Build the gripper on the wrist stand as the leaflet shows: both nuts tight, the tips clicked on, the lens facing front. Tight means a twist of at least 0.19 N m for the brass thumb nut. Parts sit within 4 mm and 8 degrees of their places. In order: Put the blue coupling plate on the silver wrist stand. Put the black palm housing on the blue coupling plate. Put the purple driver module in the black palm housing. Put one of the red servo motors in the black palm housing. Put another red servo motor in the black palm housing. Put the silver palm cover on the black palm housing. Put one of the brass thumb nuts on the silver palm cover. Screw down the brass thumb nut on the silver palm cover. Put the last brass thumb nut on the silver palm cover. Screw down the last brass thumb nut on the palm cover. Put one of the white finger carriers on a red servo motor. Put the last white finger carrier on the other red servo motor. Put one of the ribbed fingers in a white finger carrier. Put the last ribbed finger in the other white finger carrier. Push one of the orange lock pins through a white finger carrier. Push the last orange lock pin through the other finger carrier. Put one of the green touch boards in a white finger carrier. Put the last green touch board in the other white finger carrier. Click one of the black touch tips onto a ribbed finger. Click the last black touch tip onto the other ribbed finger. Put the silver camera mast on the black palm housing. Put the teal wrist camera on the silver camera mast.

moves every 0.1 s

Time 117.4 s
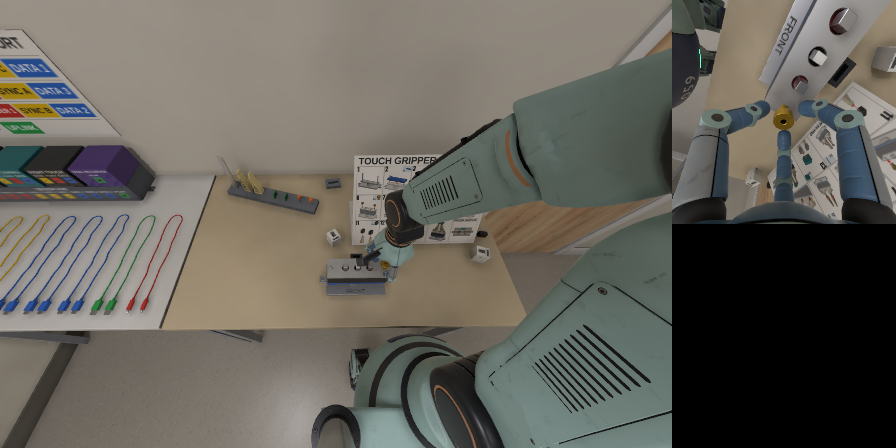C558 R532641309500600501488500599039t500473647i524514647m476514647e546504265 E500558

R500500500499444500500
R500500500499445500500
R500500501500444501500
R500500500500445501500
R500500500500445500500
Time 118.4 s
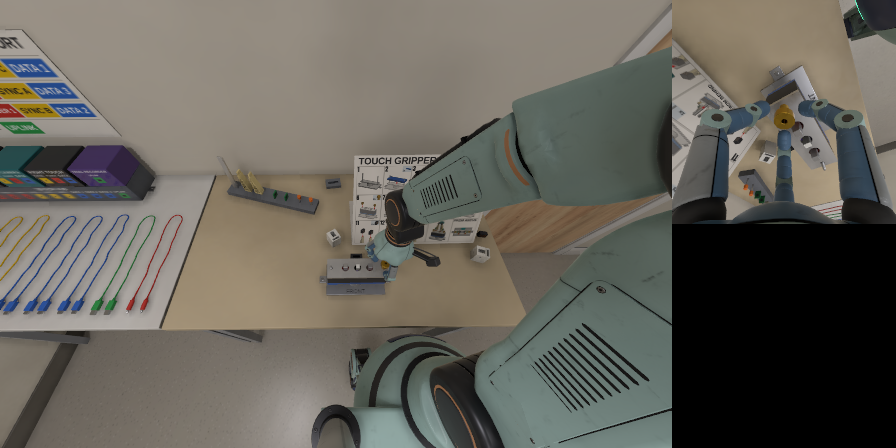C558 R532641309500600500419500442039t500473647i524514647m476514647e546504265 E500558

R500500500500445500500
R500500500500444501500
R500500500500444501500
R500500500500449500500t500506500i494496500m505497500
R500500500500468500500t500512500i489493500m510494500
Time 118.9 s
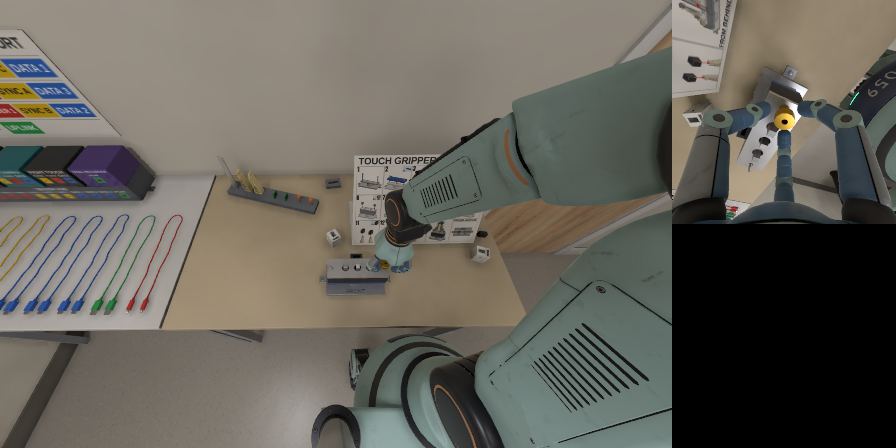C558 R532641309500600500503500400033t500476647i521512647m478513647e546504265 E500558

R500500500500493500500t500513500i489493500m511493500
R500500500500523500500t500502499i497498499m503498499
R500500500500545500500t500508495i487493492m511493493
R500500500500554500500t500518489i475487482m522486484
R500500500500555499500t500528482i466482472m532481474
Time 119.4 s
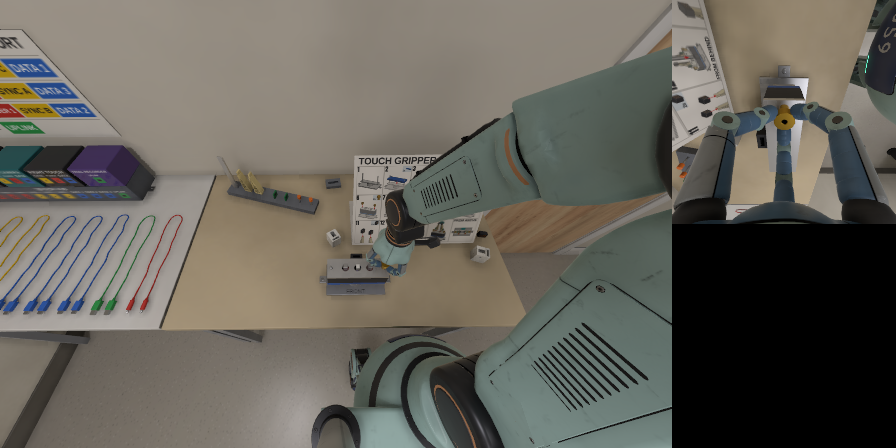C558 R532641309500600500444500417018t500483646i515508646m485508645e546505265 E500558

R500499500500555499500t500528481i464481470m533481473
R500499500500555500500t500528482i465481471m532482474
R500499500500555500500
R500498500500554500500t500527483
R499498500500556499500
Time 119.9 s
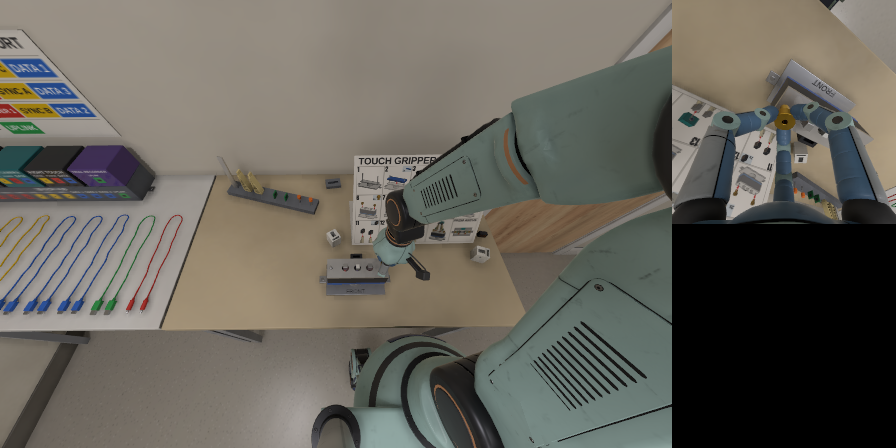C558 R532641309500600500400500505017t500484645i515508646m486507645e546505265 E500558

R499499500500555499500
R499499500500556500500
R499498500501555500500
R499499500500556499500
R499499500500555500500
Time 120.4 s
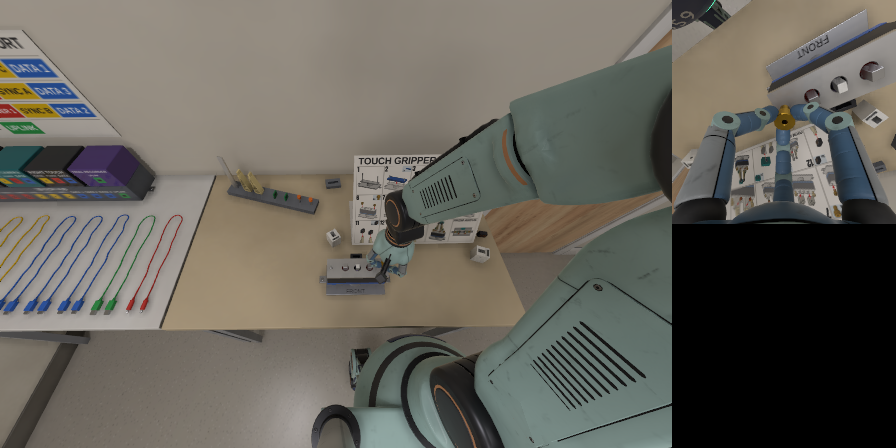C558 R532641309500600500454500589017t500484645i515508646m486507645e546505265 E500558

R499498501500555500500i465480471m532484475
R499499501500554500500
R499499501500554499500
R499498501501556499500
R499499501501556499500
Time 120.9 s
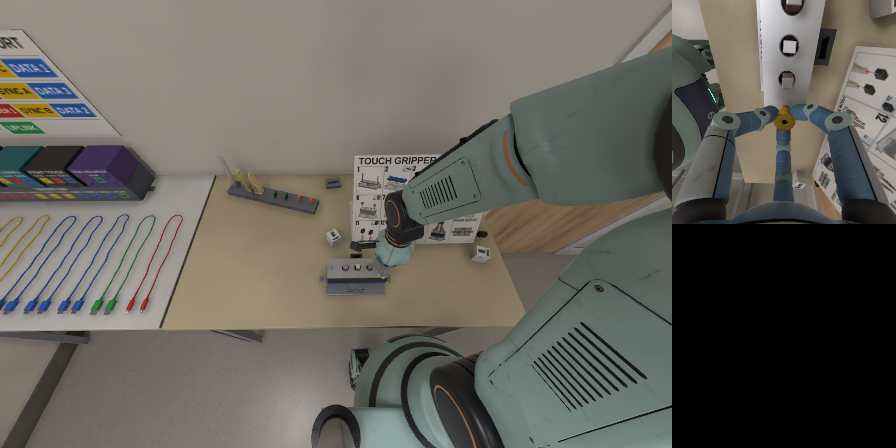C558 R532641309500600500552500585017t500484645i515508646m486507645e546505265 E500558

R499499501500555500500
R500498502500556500500
R500499502500555500500
R500499501501555500500
R500498501500555499500
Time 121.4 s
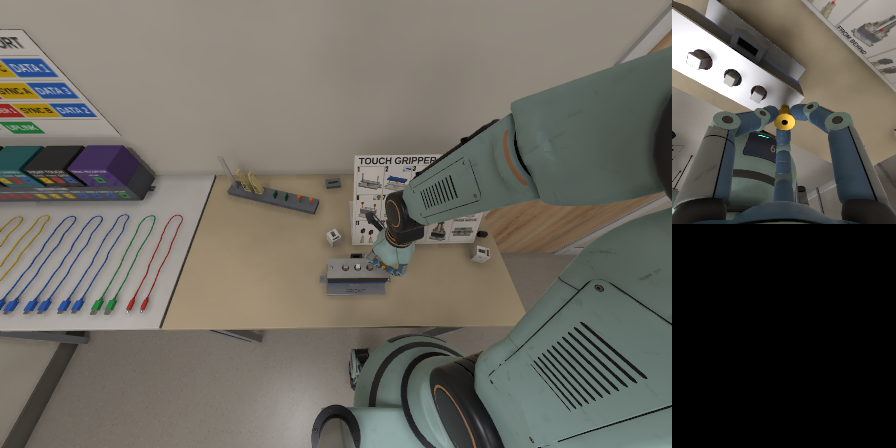C558 R532641309500600500600500498017t500484645i515508646m486507645e546505265 E500558

R500499501500555499500
R500499501500554500500
R501498501500556500500
R501499501500552499500i465480470m533484475
R501499501500531499500
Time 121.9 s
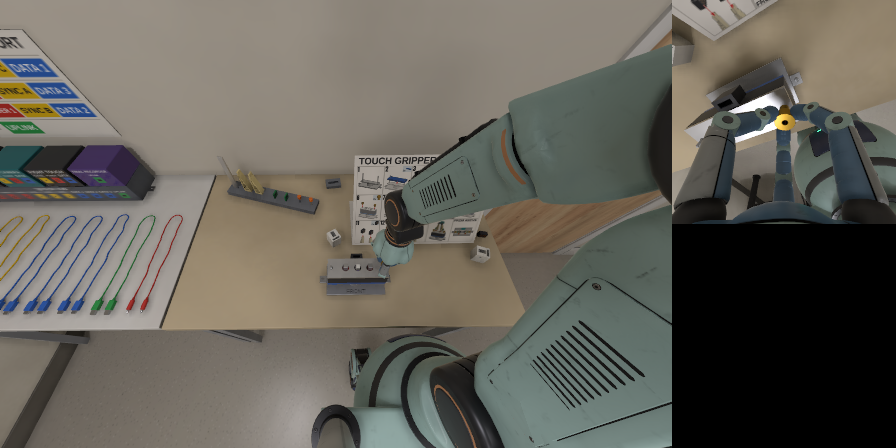C558 R532641309500600500555500417017t500484645i515508646m486508645e546505266 E500558

R501498500500511500500
hold
hold
R501499500500501500500t500514493i480488488m519491490
R501499500500498500500t500499500i499500500m501500500
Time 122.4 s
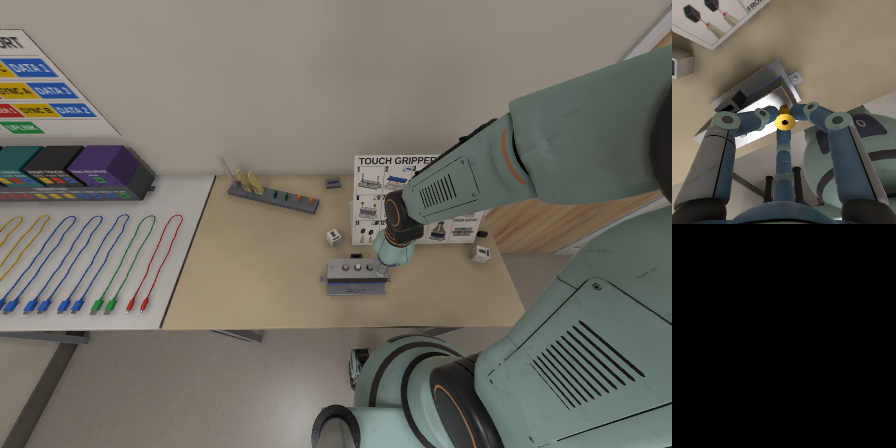C558 R532641309500600500551500414018t500484645i515508646m485508646e546505266 E500558

R501499500500478500500t500498500i502501500m498501500
R501499500500456500500t500496500i503502500m497502500
R500499500500446501500t500493500i507504500m495505500
R500500500500444501500t500491501i508504500m494506500
R500500500500444500500t500494501i505503500m495504500
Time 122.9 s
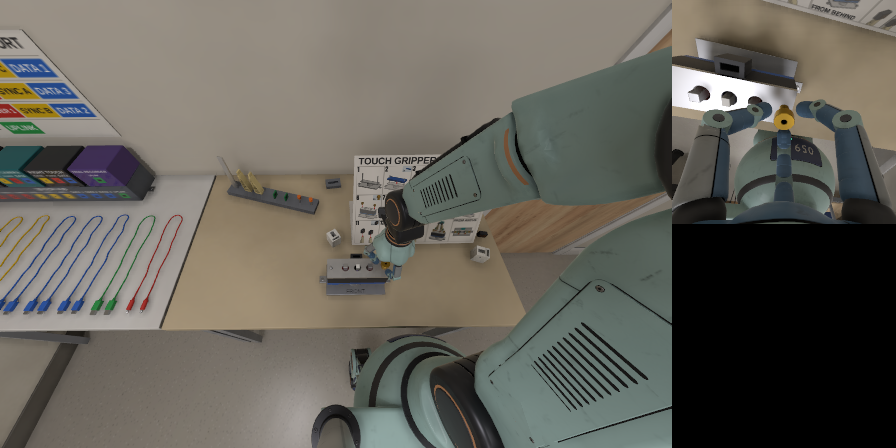C558 R532641309500600500598500481035t500474646i523513646m478513646e546505265 E500558

R500500500500444500500
R500500500500445501500
R500500500500445501500
R500500500500444500500
R500500500500444500500
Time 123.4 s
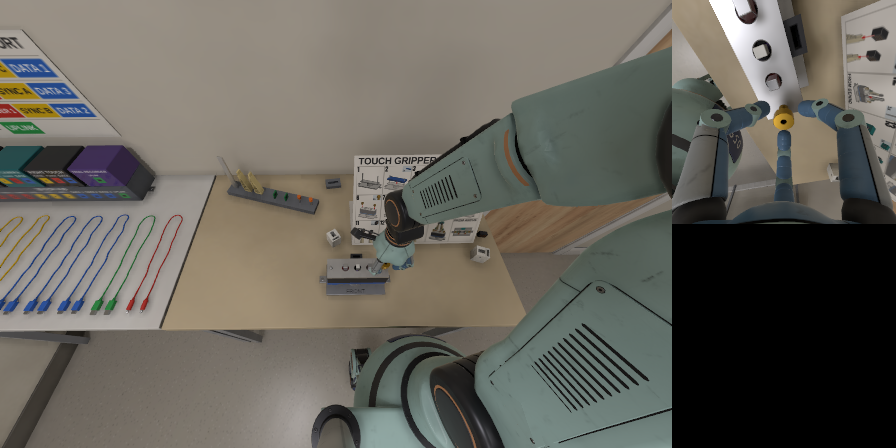C558 R532641309500600500565500576038t500473646i524513646m477514646e546504265 E500558

R500500500500445500500
R500500500500446501500
R500500500499445501500
R500500500500444500500
R500500501500444500500
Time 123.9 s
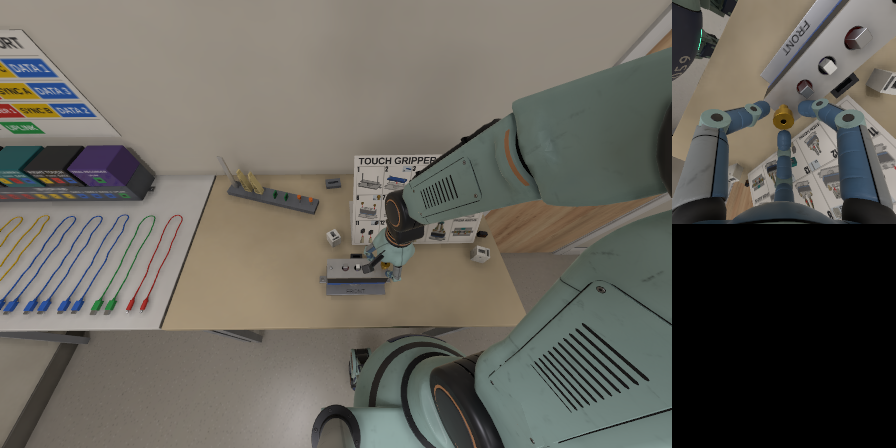C558 R532641309500600500468500595038t500473646i524513646m477514646e546504265 E500558

R500500500500444500500
R500500500500445500500
R500500500500445500500
R500500500500444500500
R500500500500445500500
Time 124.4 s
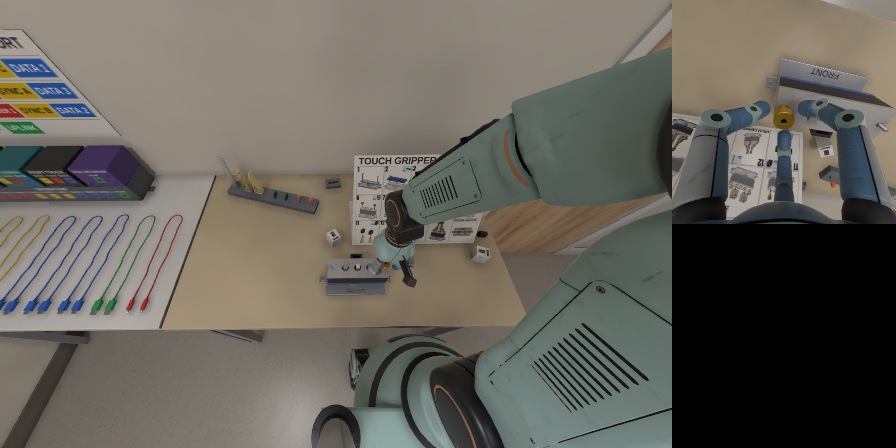C558 R532641309500600500402500521038t500473646i524513646m477514646e546505265 E500558

R500500500500445500500
R500500500500444500500
R500500500500445500500
R500500500499445500500
R500500500499444500500
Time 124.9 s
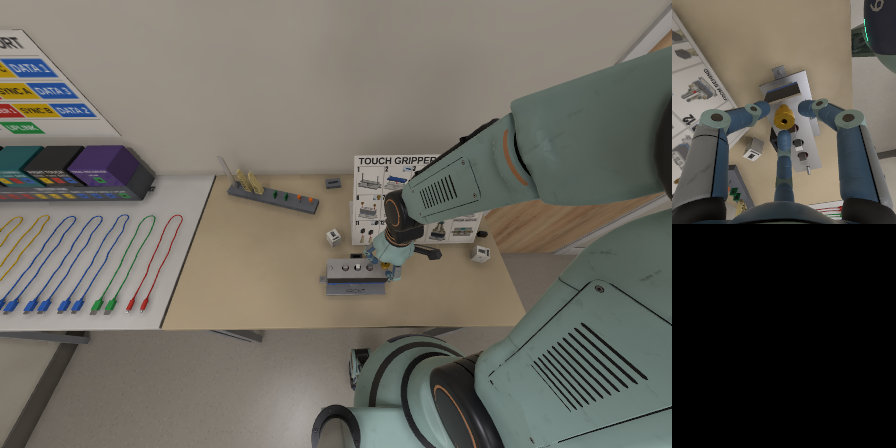C558 R532641309500600500433500426038t500473646i524513646m477514646e546505265 E500558

R500500500500445501500
R500500500500444501500
R500500500500449500500t500506500i495497500m504497500
R500500500500469500500t500512500i490494500m509494500
R500500500500494500500t500512500i490494500m509495501
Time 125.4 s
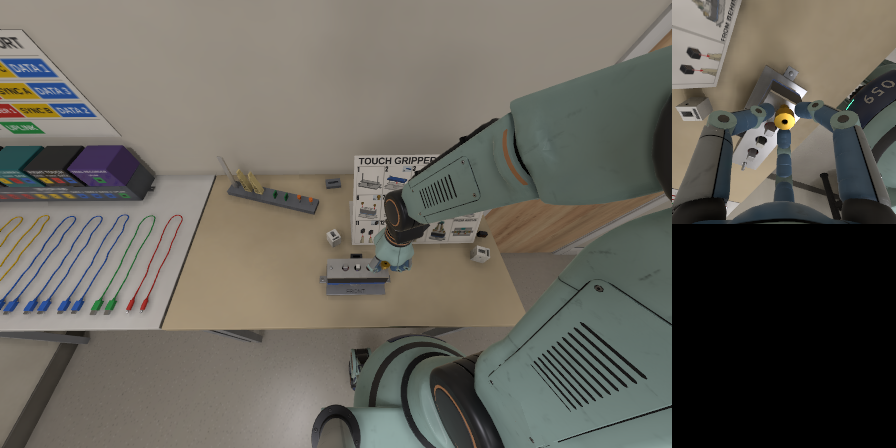C558 R532641309500600500505500400025t500481647i518510647m482511646e546505265 E500558

R500500500500522500500t500505500i491495500m509495500
R500500500500544500500t500499500i500500499m501499500
R500500500500554500500t500512494i484492491m513491492
R500501500500555500500t500524486i471485479m526484480
R500500500500555499500t500532479i463480469m534479470
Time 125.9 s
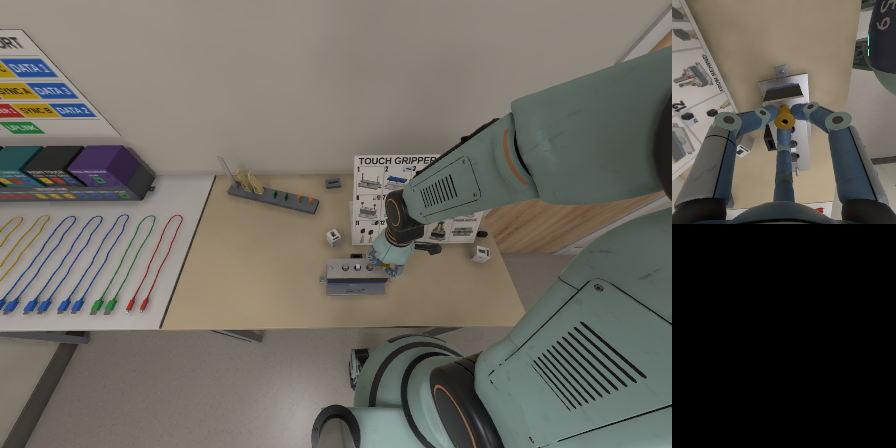C558 R532641309500600500429500430017t500484646i515508646m486508645e546505265 E500558

R500499500500556499500m533481472
R500499500500555500500t500530481
R500499499500555500500
R499499499500555500500
R499499500500555499500
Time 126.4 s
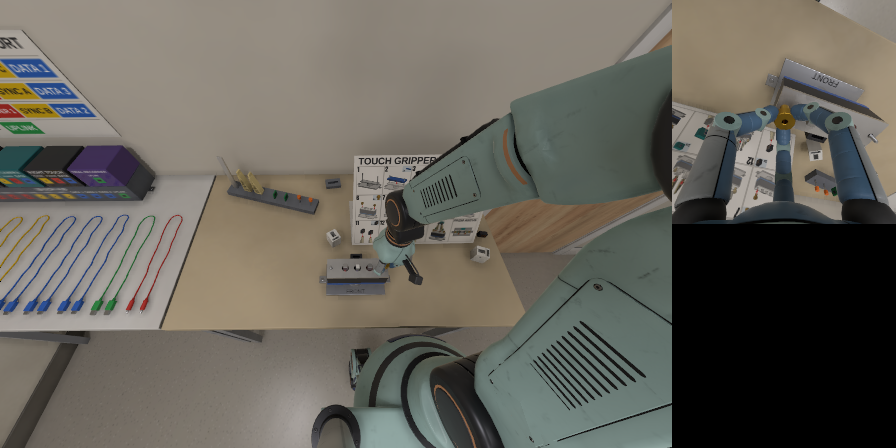C558 R532641309500600500403500526017t500485646i515508646m486507645e546505265 E500558

R499499500500555499500
R499499500501555500500
R499499500501555500500
R499499500500556500500
R499499501500555500500
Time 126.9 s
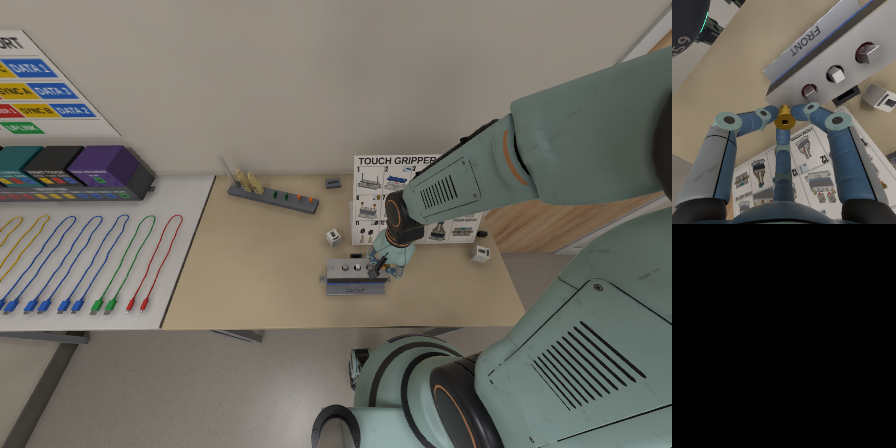C558 R532641309500600500473500596016t500485646i515509646m486507645e546505265 E500558

R499499501500556500500
R499499501500555499500i465479470m533483473
R499499501500555499500
R499499501501556500500
R499499502501555500500
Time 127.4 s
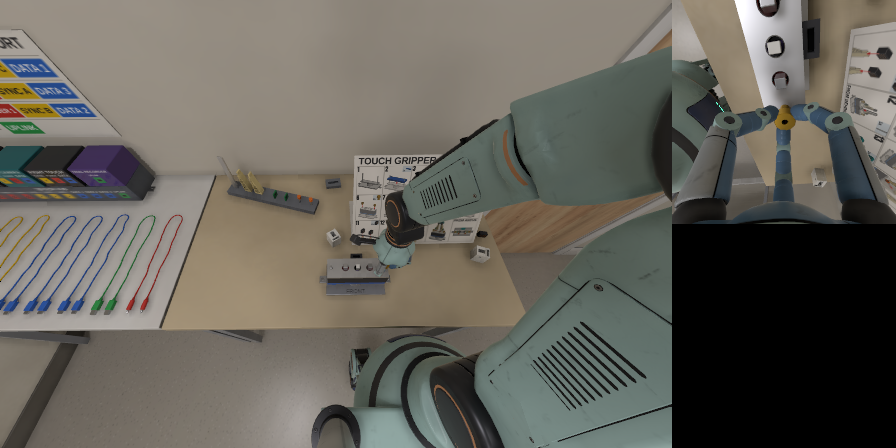C558 R532641309500600500569500573017t500485646i515508646m486507645e546505265 E500558

R499499502500556499500
R500499502500555499500
R500499502501555500500
R500499502501555500500
R500499502500556500500
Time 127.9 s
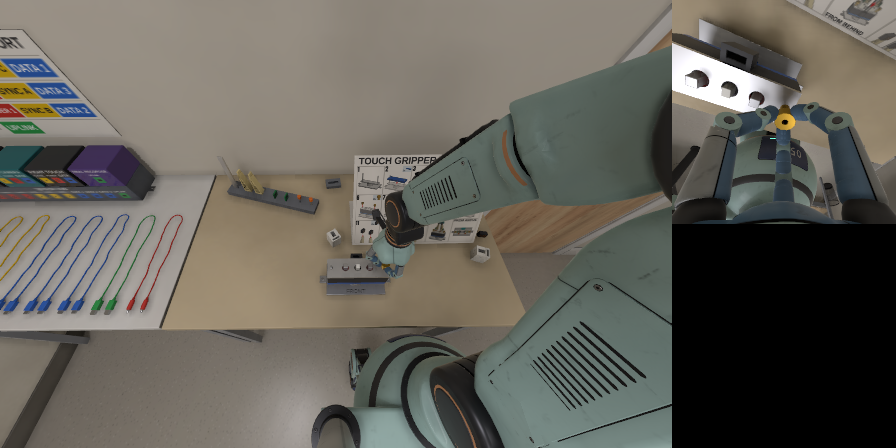C558 R532641309500600500598500478016t500485646i515509646m486507645e546505266 E500558

R501499501500555499500i465478470
R501499501500555499500
R501499501500551500500
R501499501500533500500
R501499500500512500500
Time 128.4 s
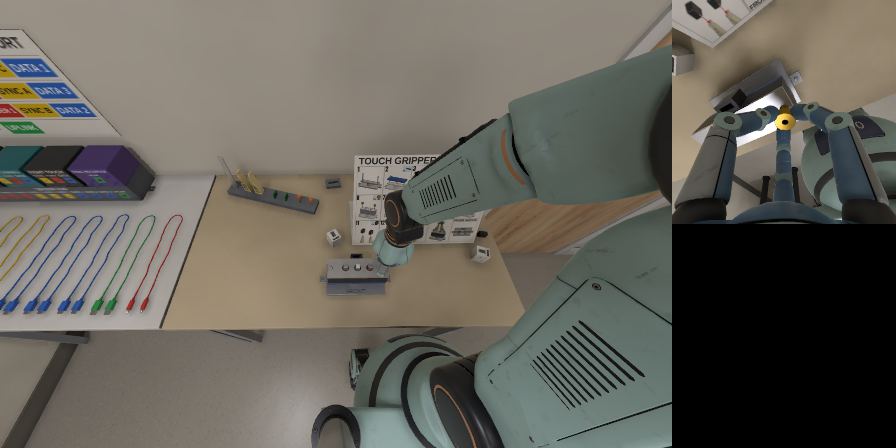C558 R532641309500600500552500415016t500485646i515508646m486507645e546505266 E500558

hold
hold
R501499500500501500500t500516492i480487488m519491489
R501499500500498500500t500501500i499500500m501500500
R501499500500477500500t500498500i502501500m498501500
R501500500500456500500t500496500i503502500m497502500
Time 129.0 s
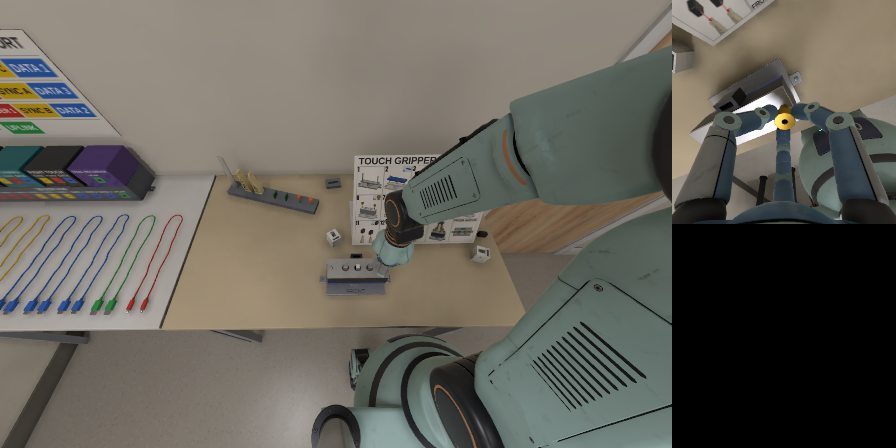C558 R532641309500600500562500421021t500483647i516510647m483508646e546505265 E500558

R501500500500446500500t500491499i508504499m494505499
R500500501500444501500t500490500i508504500m493506500
R500500501500445501500t500493500i505503500
R500500500500445500500t500498500m497502501
R500500500500445500500
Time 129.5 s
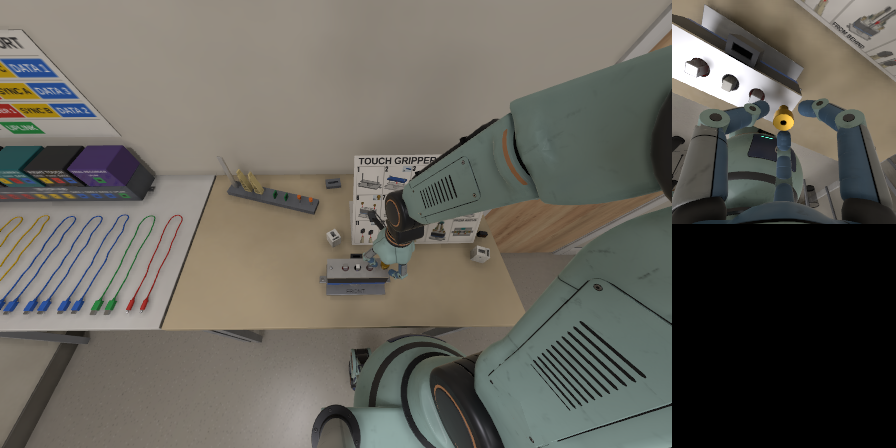C558 R532641309500600500599500512039t500472646i524514646m476514646e546505265 E500558

R500500500500444500500
R500500500500444501500
R500500500500444501500
R500500500500445500500
R500500500500446500500
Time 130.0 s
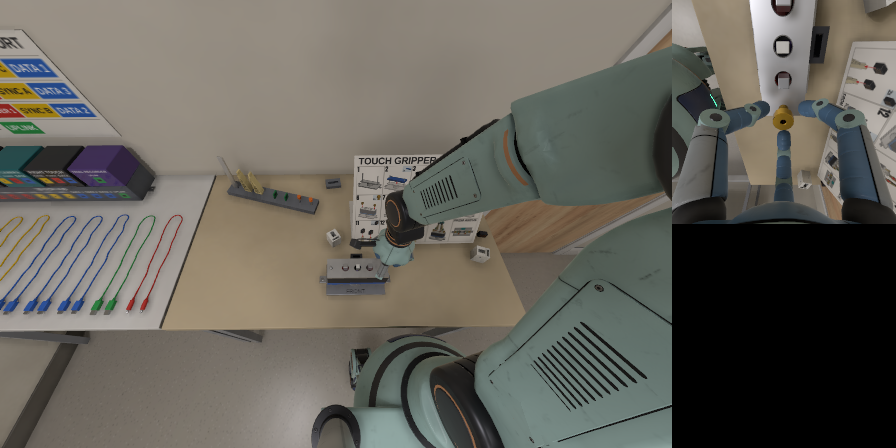C558 R532641309500600500540500592039t500473646i524514646m476514646e546505265 E500558

R500500500500444500500
R500500500500444500500
R500500500499444500500
R500500500499445500500
R500500500500445500500
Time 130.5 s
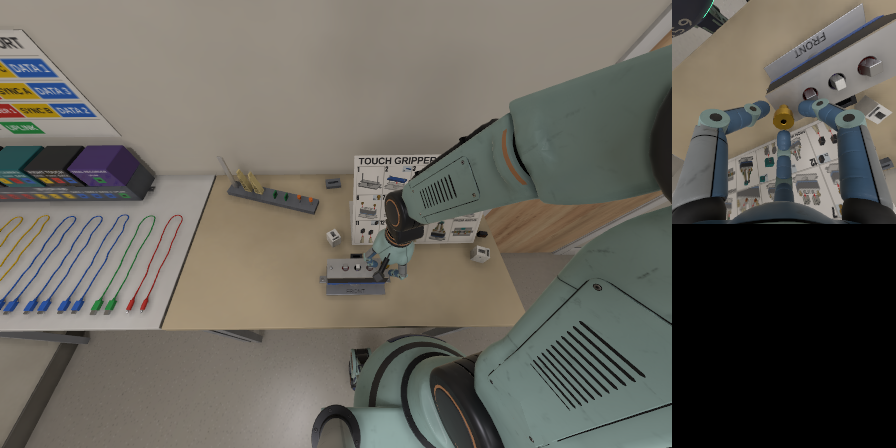C558 R532641309500600500441500581039t500473646i524514646m476514646e546505265 E500558

R500500500500444501500
R500500500500444501500
R500500500500445500500
R500500500500445500500
R500500500500445500500
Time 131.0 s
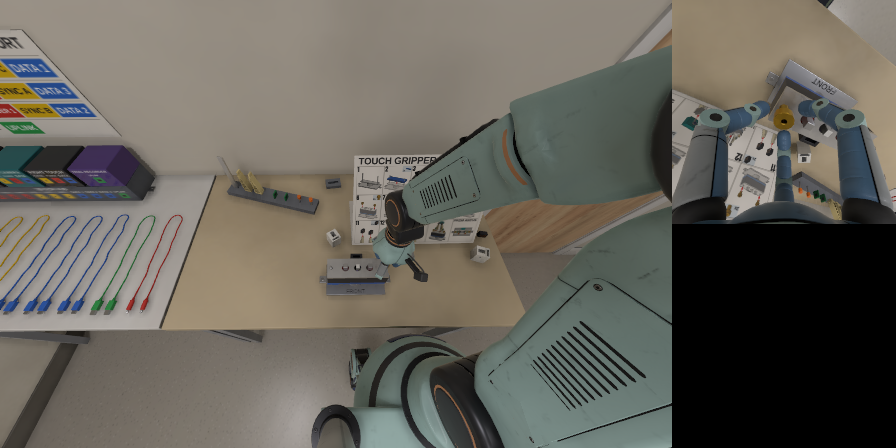C558 R532641309500600500401500489039t500473646i524514646m476514646e546505265 E500558

R500500500500445500500
R500499500500445500500
R500500500500445501500
R500500500500445501500
R500500500500445500500
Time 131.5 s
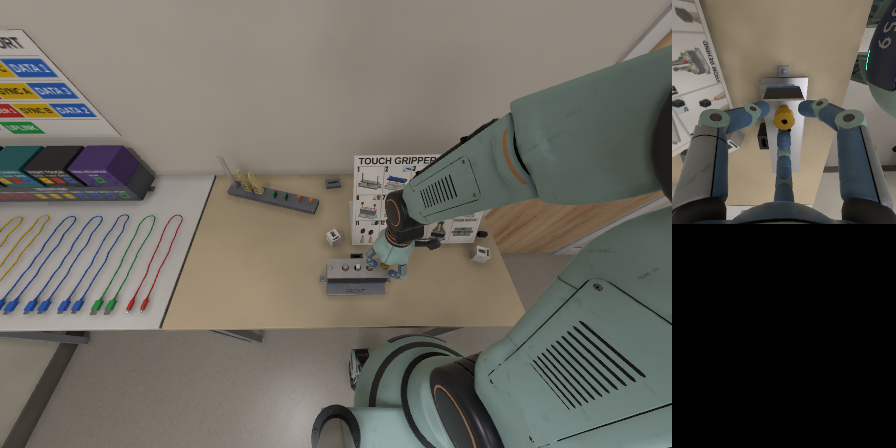C558 R532641309500600500459500409039t500473646i524514646m476514646e546505265 E500558

R500500500500449500500t500505500i495497500m505497500
R500500500500468500500t500511500i490494500m510494500
R500500500500493500500t500511500i490494500m510494500
R500500500500524500500t500508500
R500500500500546500500t500506497i491495495m510495495
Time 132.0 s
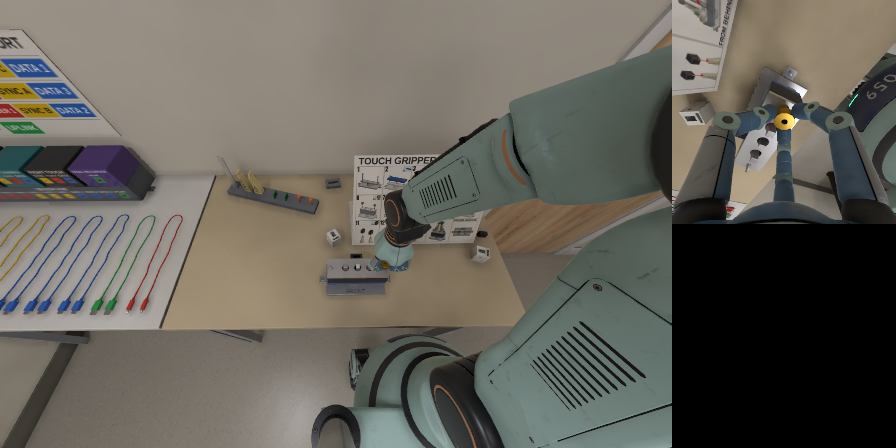C558 R532641309500600500491500400021t500482647i517509647m484510647e546505265 E500558

R500500500500555500500t500517490i477488484m523486484
R500500500500558500500t500527482i466482471m533480471
R500500500500558499500t500528482i465481471m533480471
R500499500500558499500t500527482
R500499500500557500500m532481473
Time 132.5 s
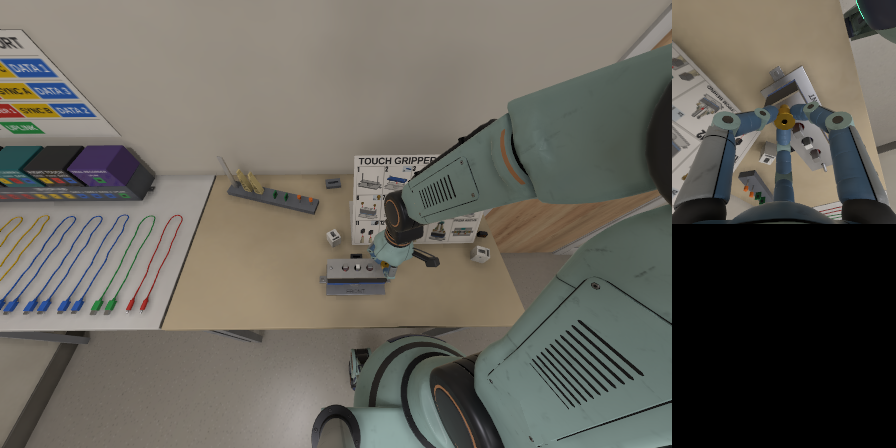C558 R532641309500600500413500450017t500484645i515508646m486507645e546505266 E500558

R500499500500557500500m532482473
R500499500500558499500t500526483
R499499500500553499500
R499499500500533500500
R499499500500512500500
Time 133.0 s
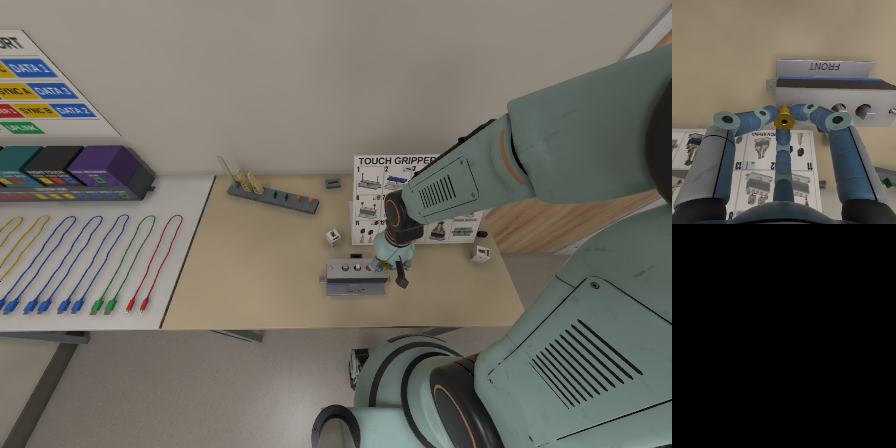C558 R532642309500600500413500549017t500484645i515508646m486507645e546505266 E500558

hold
hold
R499499500501515500500
R499499500501531500500
R499499500500536500500
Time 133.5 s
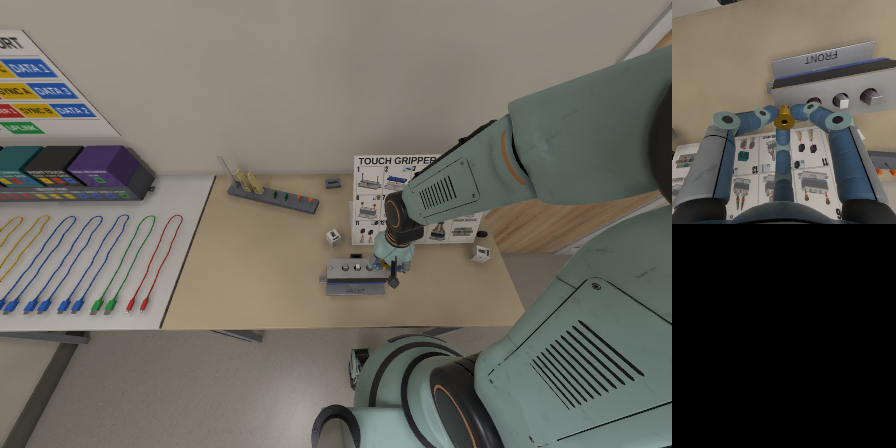C558 R532642309500600500427500569017t500484645i515508645m486507645e546505266 E500558

R499499500500534500500
R499499500500522500500m533484474
hold
R499498501500501500500
hold
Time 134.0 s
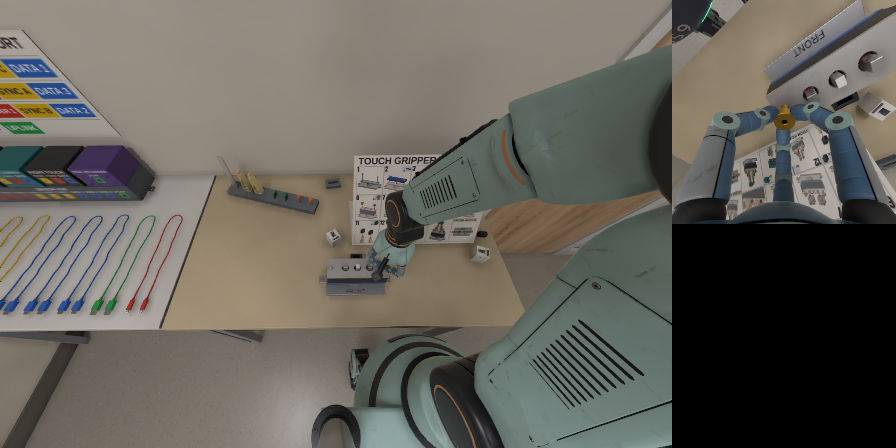C558 R532641309500600500454500589017t500484645i515508646m486507645e546505266 E500558

R499499500500502500500
R499499500500515500500
R499499501500529500500
R499498501500536499500
R499498501501534499500
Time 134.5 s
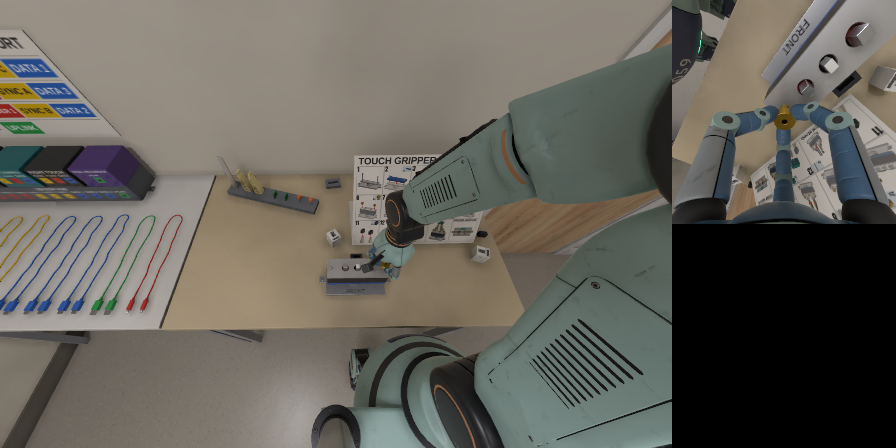C558 R532641309500600499488501599017t500484645i515508646m486508645e546505266 E500558

R499499501501522500500
hold
hold
R499498501500515500500
R499498501500531500500
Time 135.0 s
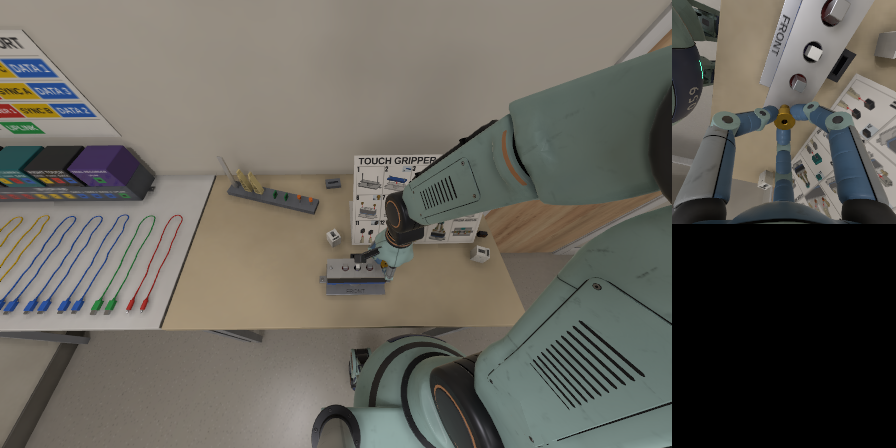C558 R532642309500600500516500599017t500484645i515508646m486508645e546505266 E500558

R499499501500537500500
R499499501500534500500
R499498501500522500500
hold
hold
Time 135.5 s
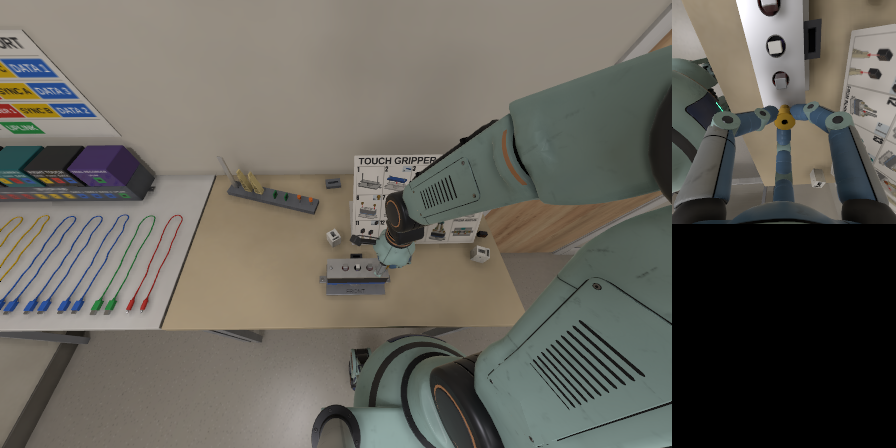C558 R532642309500600500559500580017t500484645i515508646m486508645e546505266 E500558

hold
R499499502500515500500
R499499502500531499500
R499498502500536499500
R499498502501534500500
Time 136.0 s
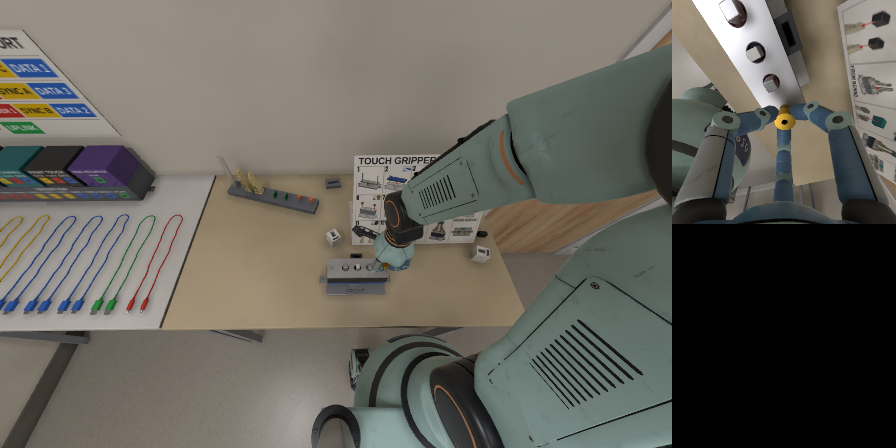C558 R532642309500600499584500554017t500484645i516507646m486508645e546505266 E500558

R500498502501522500500
Ri464483471
hold
hold
R500498502500509500500
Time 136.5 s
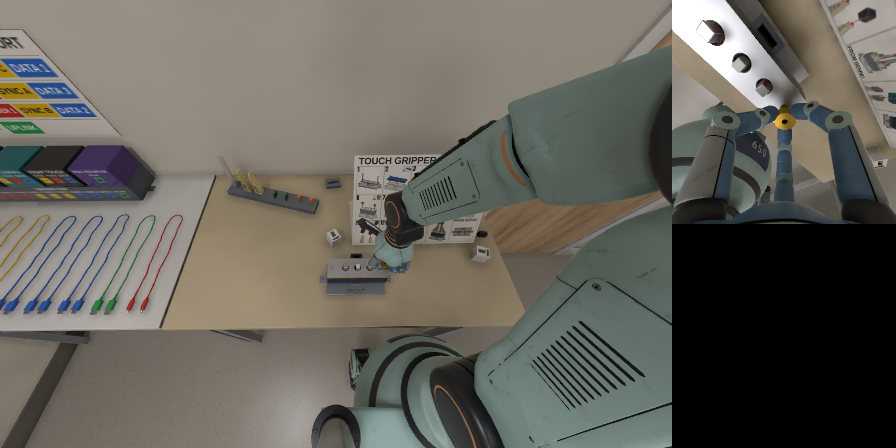C558 R532642309500600500593500537017t500484645i516507646m487509645e546505266 E500558

R500498502500519500500
R500498502500523500500
R500498502500522500500t501526483i464484471m531482475
R500498502500514500500
hold
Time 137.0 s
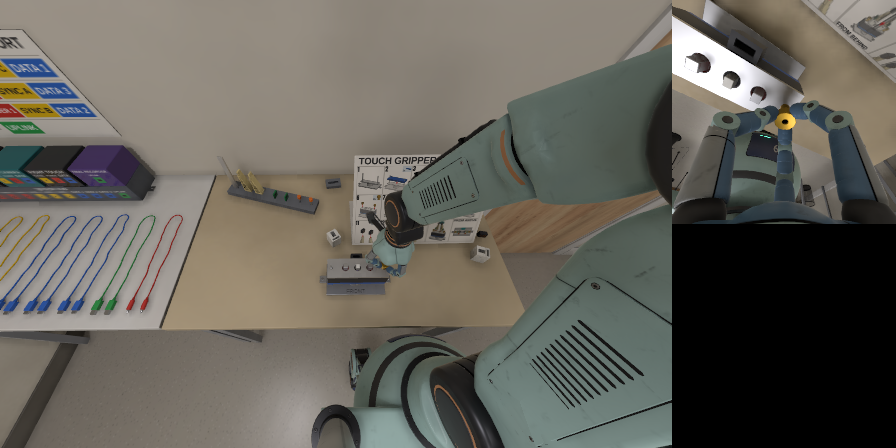C558 R532642309500600499600500504017t500484645i516507646m487509645e546505266 E500558

R500498502501501500500
hold
Rt501526483i463485471m530480475
R501498502500501500500
R501498502500510500500
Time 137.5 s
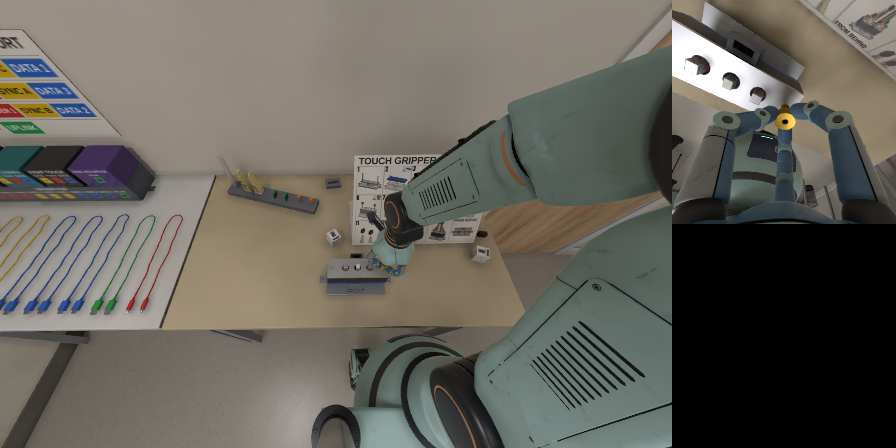C558 R532642309500600500600500502017t500484645i516507646m487509645e546505266 E500558

R500498502500519500500
R500498502500523500500t501526483i462485470
R501498502500522500500
R501498502500513500500
Rt501526483i462486471m529480476
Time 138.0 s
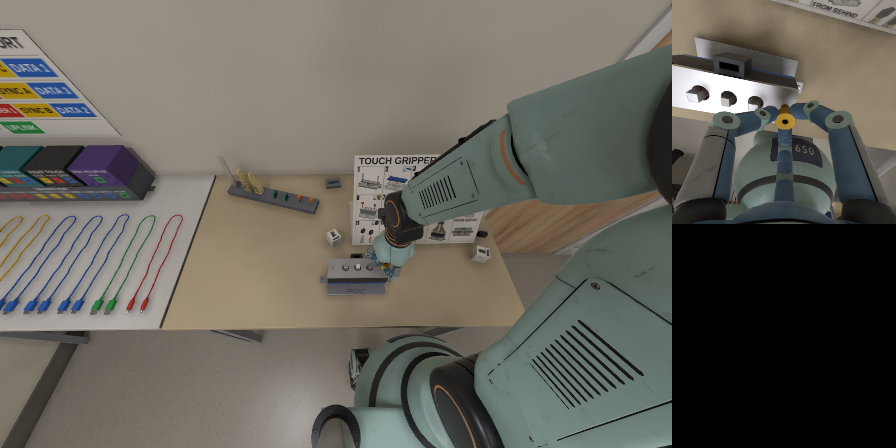C558 R532642309500600500595500470017t500484645i516507646m487509645e546505266 E500558

Rt501526483
Rt501526482i462486470
R501498502501503500500t501526482m529479475
R501498502501512500500t501526483
R501498502500520500500t501526483i462487470
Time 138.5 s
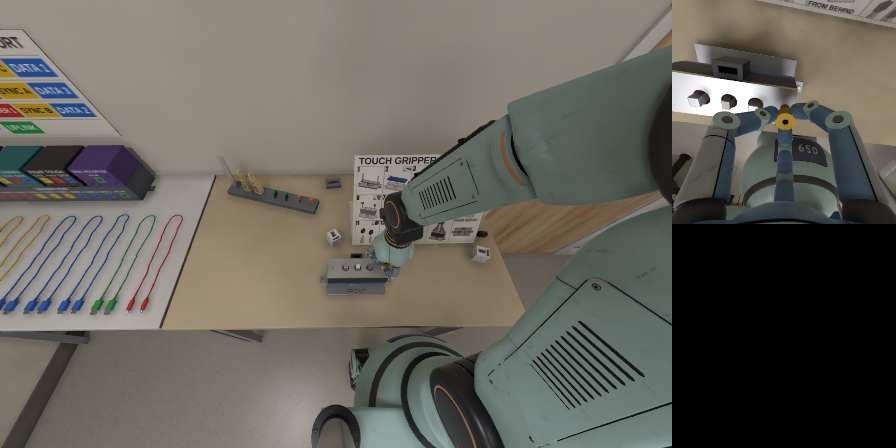C558 R532642309500600500593500462017t500485645i516507646m487509645e546505266 E500558

R501498502500516500500t502526483
Rt502526483i461487470
Rt502526483
Rt502526483m528478476
Rt501520488i470486479m523483483
Rt500507497i488496495m508493496
Rt500499500i501501500m499500500
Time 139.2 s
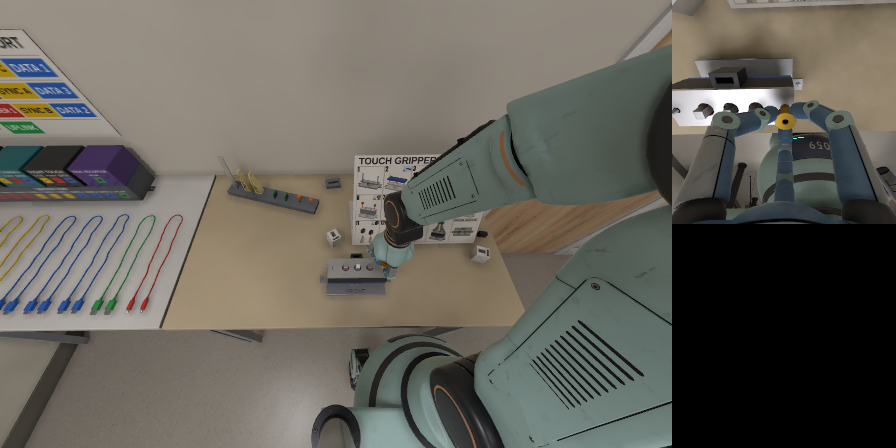C558 R532641309500600500587500450018t500484645i517506646m487509645e546505266 E500558

Rt500497500i502502500m497502500
Rt500496500i503503500m496502500
Rt500491500i507506500m492504500
Rt500491501i506505501m491504500
Rt500494501m493502500
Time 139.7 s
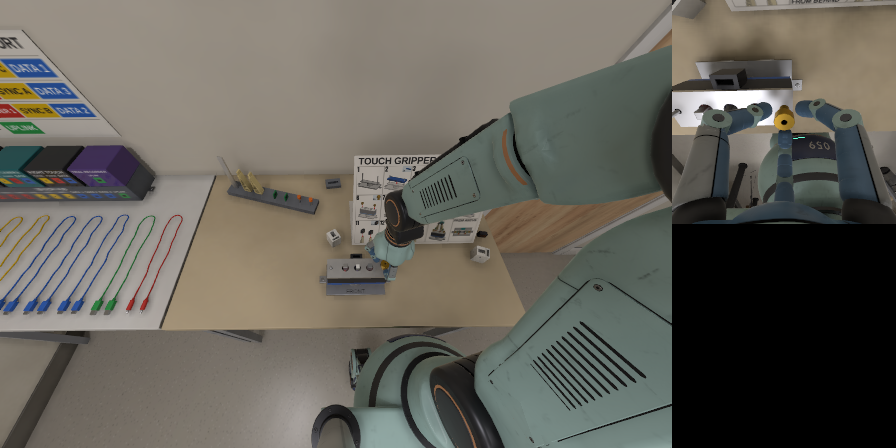C558 R532641309500600500586500450036t500474646i523512646m479514646e546505265 E500558

Rm497500501
Ri500501500
hold
hold
R501488502
R504475508500498500500
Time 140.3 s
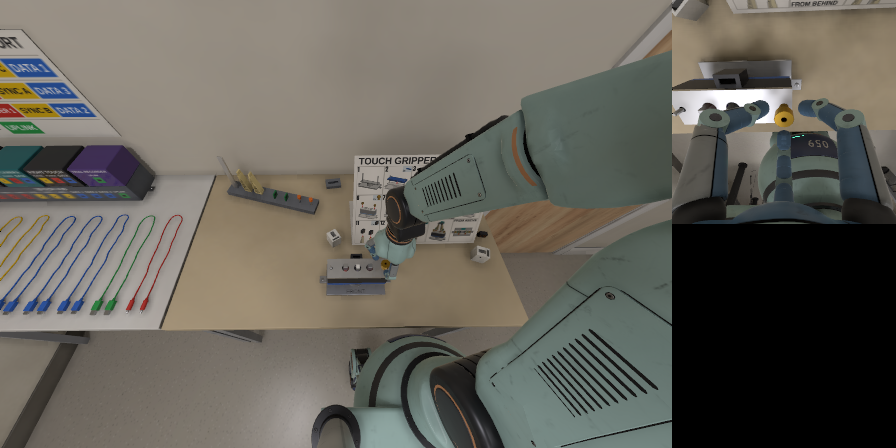C558 R532637310500600500587500450040t500472646i524513647m476514647e547504263 E500558

R510470520501492498500
R515470532502487496500
R518470541502485495500
R521468545502484494500
R522467546501484494500
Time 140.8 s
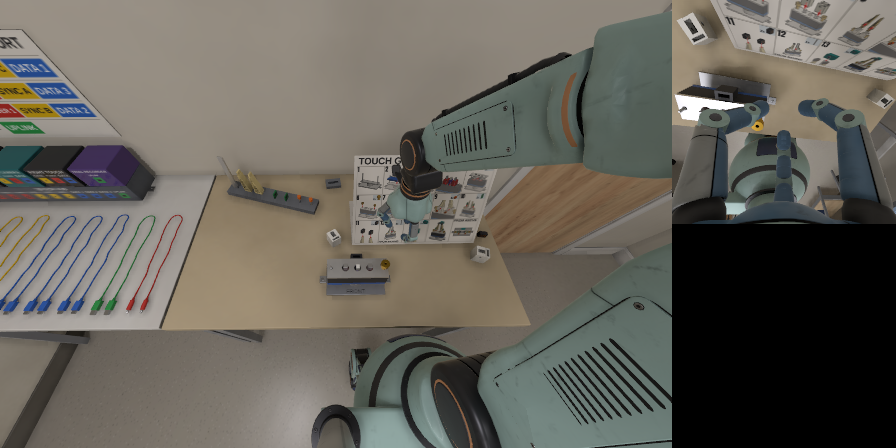C558 R542620330507600504596494473040t500472646i524513647m476514647e549503260 E500558

R522467546501485493500
R522468545502485493500
R522468545502484494500
R524468544503483494500
R525468544503483493500
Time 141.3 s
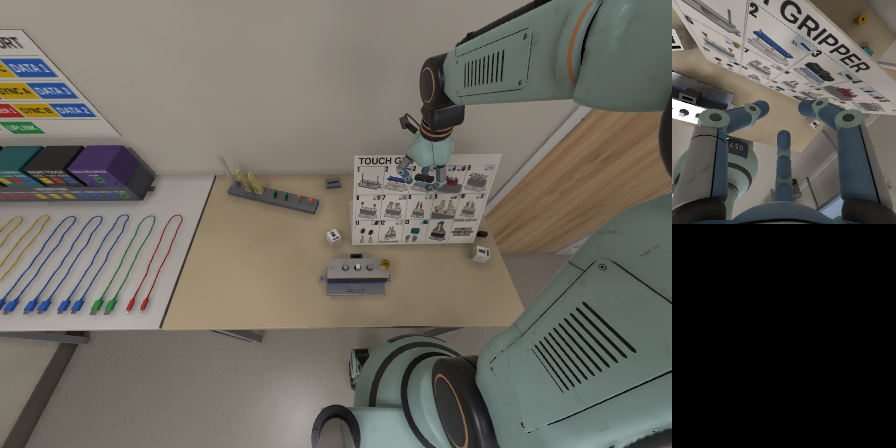C558 R555602354516598511599484503040t500472646i524513647m476514647e550505267 E500558

R527469545502482493500
R528473545501482493500
R530481547500483493500
R530490548498483493500
R528507548495484495500
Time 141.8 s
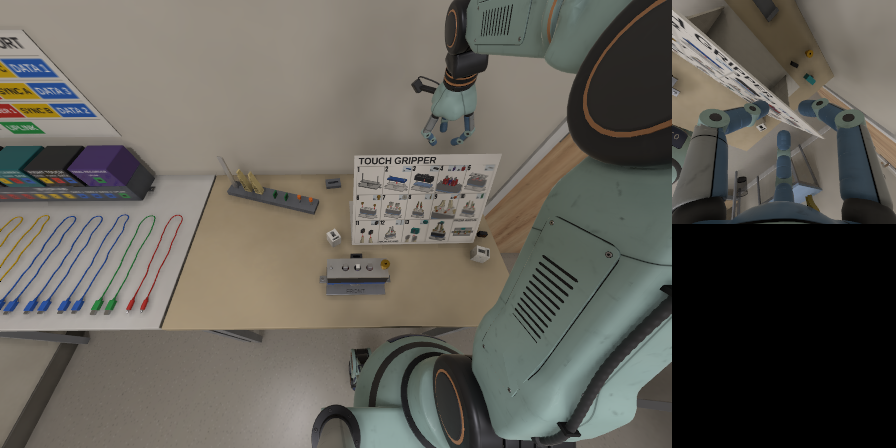C558 R570592380523596515590473535040t500472646i524514647m476514647e553512283 E500558

R525524546493486497500
R520538541492485498500
R517546535492484500500
R515551530493481501500
R514553527494477502500
